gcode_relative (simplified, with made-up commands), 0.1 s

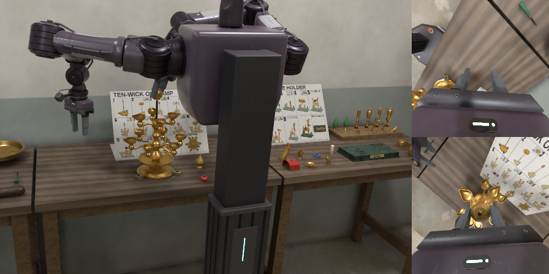R 409 132 1110, 25 24 -94, 71 -71 0, 43. L 432 416 973, 0 0 -100, 83 56 0, 48. Base. Camera -1130 516 1536, 87 -34 -35, -34 -94 6

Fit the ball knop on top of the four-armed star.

T1 G91 G1 X0.0 Y0.2 Z-1.5 A0.0 B0.0 C0.0 S30.6
